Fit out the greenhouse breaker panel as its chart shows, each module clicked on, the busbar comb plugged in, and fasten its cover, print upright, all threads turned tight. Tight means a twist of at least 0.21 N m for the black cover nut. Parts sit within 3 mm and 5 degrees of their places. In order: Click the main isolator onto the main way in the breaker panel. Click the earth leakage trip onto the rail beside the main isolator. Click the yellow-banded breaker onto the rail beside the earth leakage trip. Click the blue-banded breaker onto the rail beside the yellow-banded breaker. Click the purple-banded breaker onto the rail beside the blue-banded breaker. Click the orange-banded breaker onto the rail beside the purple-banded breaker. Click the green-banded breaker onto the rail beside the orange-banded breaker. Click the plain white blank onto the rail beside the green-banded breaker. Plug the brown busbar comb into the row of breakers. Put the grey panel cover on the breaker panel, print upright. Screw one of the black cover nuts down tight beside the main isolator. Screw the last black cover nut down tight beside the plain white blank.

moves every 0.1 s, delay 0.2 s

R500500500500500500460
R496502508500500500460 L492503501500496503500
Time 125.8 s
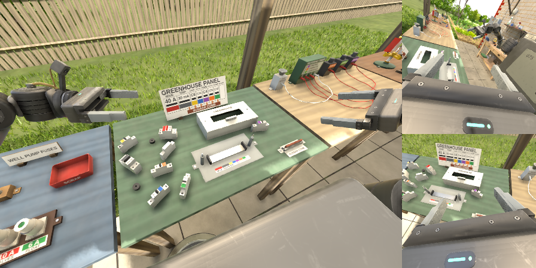C548 R601564338448550569571480568110e654556235 L458554330599507508509482402110e368576269 E480549

R491505522500500500460 L481508502500490506500
R480509533500500500469 L467514504500484510500
R467512539 L456519505499479514500
R457514540 L449520505497475516500
R453514539 L446521505495474517500
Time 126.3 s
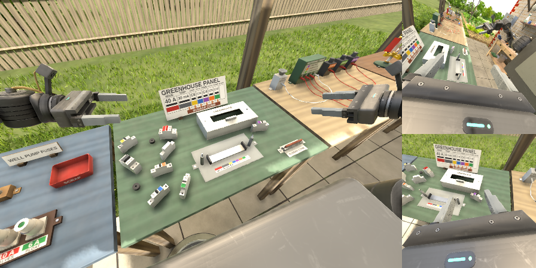C548 R593568350447550569570480568067e656553250 L446560332594521529532485407110e359573258 E480549

R450514536 L446522504494474516500
R448515533 L445522504492473516500
R445515530 L444522503491473515500
R444515527 L443521502490474514500
R442515523500501500500 L444521501488474513500
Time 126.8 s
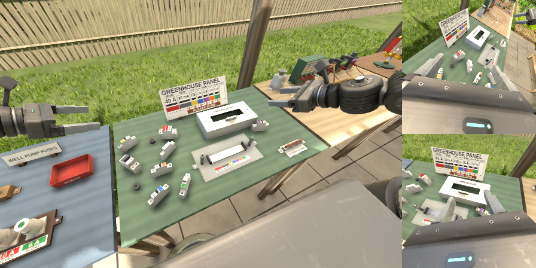C548 R567576369448550569570480568067e653547285 L417571335560550563575491435110e350564242 E480549

R441516519 L447520500487475511500
R440517516499503500500e456492569 L453518500488478509500e499478503
R440517513498505500500 L460515500489481507500e498474502
R441516511497507499500 L468512499491485506500e498475501
R442520509495508499500 L475509498493488504500e499480502
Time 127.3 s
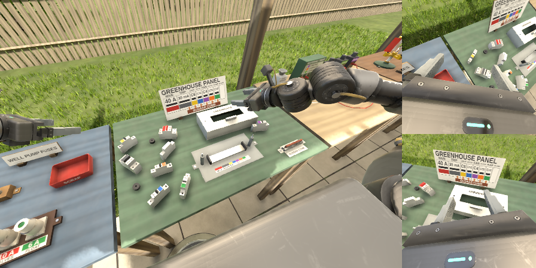C548 R536585380451551570573481565067e633543321 L391581335521571567596497473110e348553240 E480549

R443520508495510499500 L484506498495492502500e500489503
R442521506494512499500 L493502499e500495502
R442523501493514499500
R443525494492515499500e384477524
R444525488491517500500e381466506
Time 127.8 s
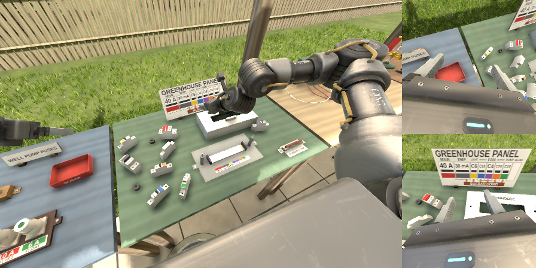C548 R505596383465559572584486552067e587535349 L383584334510577564599500485110e348548240 E480549

R447525484491519501500e381463489
R451524482491520501500e394476478
R452524481490519502500e411493474
R455524483491518503500e432509477
R461522488492516503500e449518481
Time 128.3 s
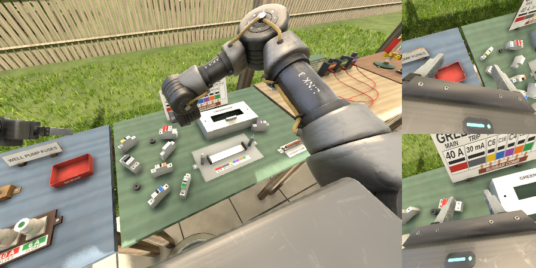C548 R478609377487571570597494523067e531523345 L383584335510577564599500485110e349548241 E480549

R469519493493513502500
R477515498495509502500
R486509500497505502500
R495504501499502501500
hold
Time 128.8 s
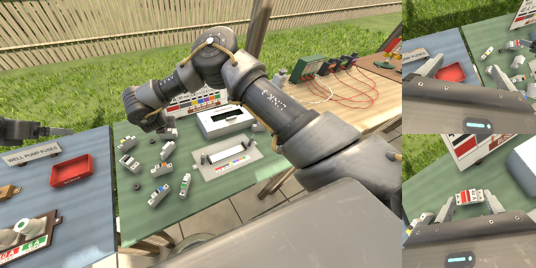C548 R462618373499577563600500503067e513531338 L384584334510577564599500485110e349548241 E480549

R501500500
hold
hold
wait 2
R500511505500500500490
R500522509
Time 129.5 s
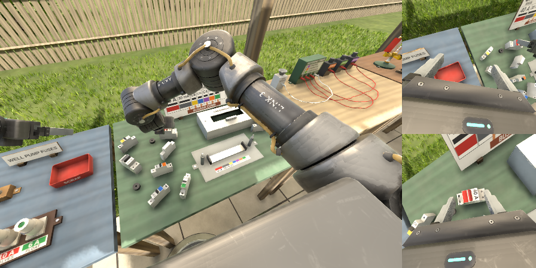C548 R462619373499577563600500502067e512532338 L383584334510577564599500485110e349548241 E480549

R500527509
R500523508
R500513504
R500504501
hold
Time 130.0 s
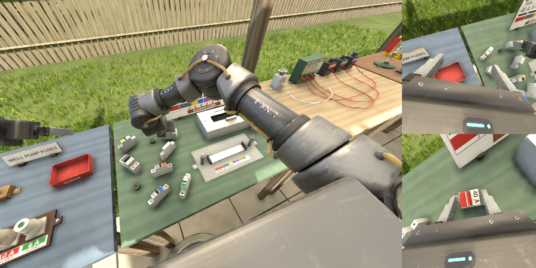C548 R462629377499578563600500502057e512540338 L383584334510577563599500485110e349548240 E480549

R500500500500500500460
R500500500500500500460
R500500500500500500460
R501499500500500500460
R501499500500500500490
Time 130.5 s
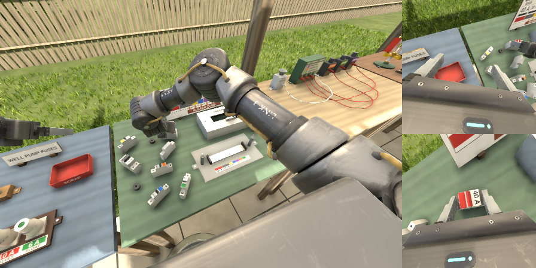C548 R462630377499577563600500502047e511540338 L383584334510577564599500485110e348548241 E480549

R500499500500500500490
R500499500500500500490
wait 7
R500499499
hold
hold
hold
R503486499500498501500
R506474497500495501500
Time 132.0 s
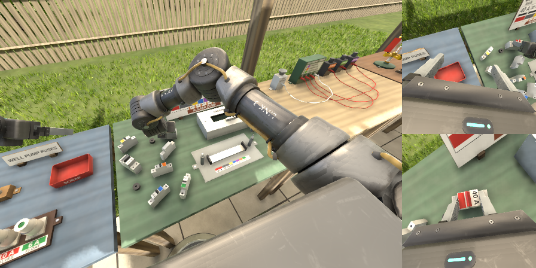C548 R462629377499578563600500502045e512540338 L383584334510577564599500485110e348548241 E480549

R515468493500486500500
R523469488500477500500
R530471485500472500500e563464519
R533475483500469500500e573470517
R533479481500467500500
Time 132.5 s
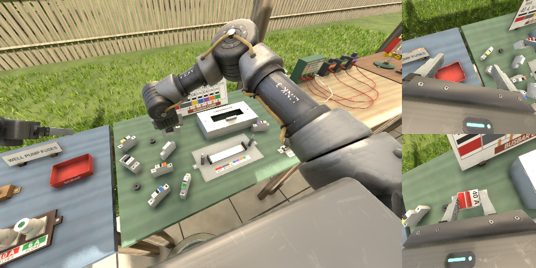C548 R471615373480577560595500532045e532524346 L383584334510577564599500485110e349548241 E480549

R533481480500467500500
R534483479500467500500
R534485479500467500500
R534489479500467500500
R533491479500467501500e574513485
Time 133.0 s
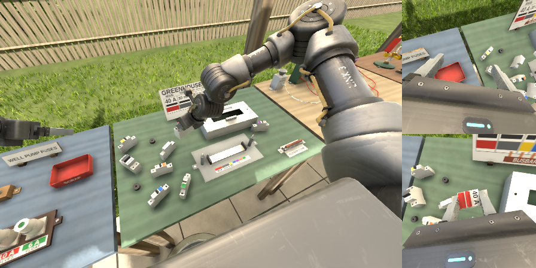C548 R488605362450578539561499579045e576521349 L383584334510577564599500485110e348548240 E480549

R534495478499467501500e564512481
R534498478500467500500
R535503477500466500500
R535508478500467500500
R534518479500469500500
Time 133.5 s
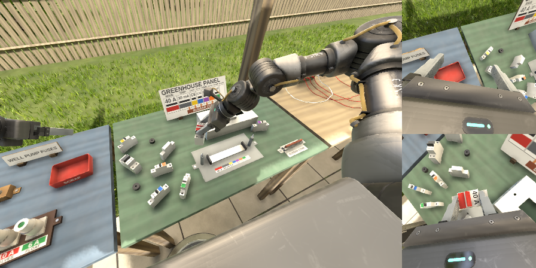C548 R506603351437577504506499600045e607527340 L383583334510577564599500485110e348548241 E480549

R530526481500472500500
R521533485499479500500e504520501
R512534490499486500500e498520505
R506530494500493500500
R503524497500497500500
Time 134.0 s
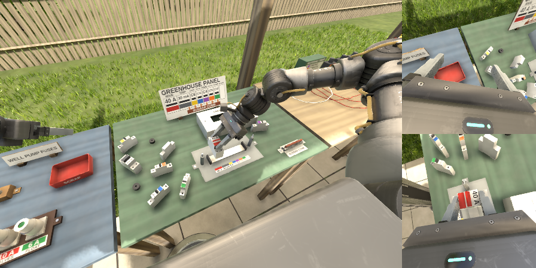C548 R519617342441577476463500593045e613536338 L383584334510577564599500485110e348548240 E480549

R501513499
R500504500
hold
hold
hold
hold
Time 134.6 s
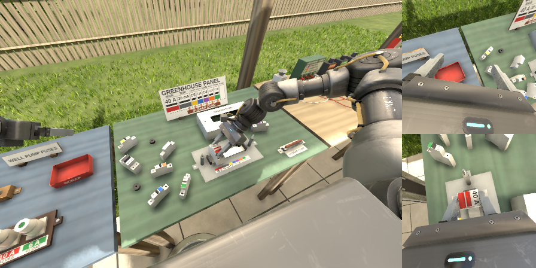C548 R519624341442577475460500592045e612540339 L383584334510577564599500485110e348548240 E480549

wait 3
R497501498
R493503497501500499500
R493505497
R495506498
R497506498
R499506499
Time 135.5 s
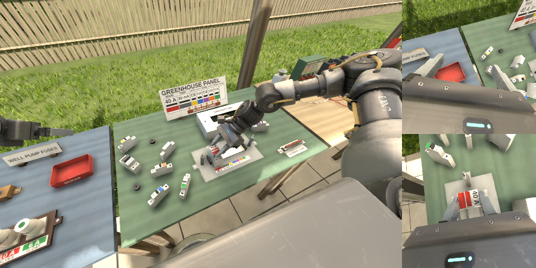C548 R517626340442578475460500592045e610541340 L383584334510577564599500485110e349548240 E480549

R501507500
R501509500
R501512500
R502516500
hold
